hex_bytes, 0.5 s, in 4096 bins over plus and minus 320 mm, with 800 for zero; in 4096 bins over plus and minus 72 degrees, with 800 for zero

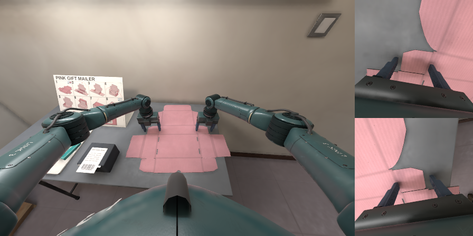R 163 550 474, -6 100 0, 100 6 0, 80. L -153 549 472, 8 100 0, 100 -8 1, 80. Base. Head 0 44. Camera 565, 0 69 72, 100 0 0

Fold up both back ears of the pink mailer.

7F779D7D28048007F845D80785A7D780080080045D800800800800800
